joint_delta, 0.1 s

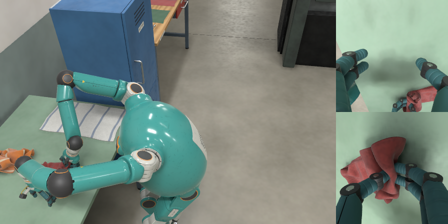R joints 141 35 -126 119 -102 57 145, 460 -89 826, 37 -22 -90, -77 48 -43, 2, tips 0 -10 143, 12 10 144, -12 10 145. L joints 135 58 -114 94 -63 68 18, 533 156 916, -1 0 -100, 83 -56 -1, 79, tips 0 49 145, 12 -47 147, -12 -48 147. Torso joints 409. Base. Camera 52 1077 2128, -9 -75 -66, -99 16 -5

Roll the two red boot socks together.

R503497495498504493498498t500523486i500482491m500481491 L499499500499500500500501
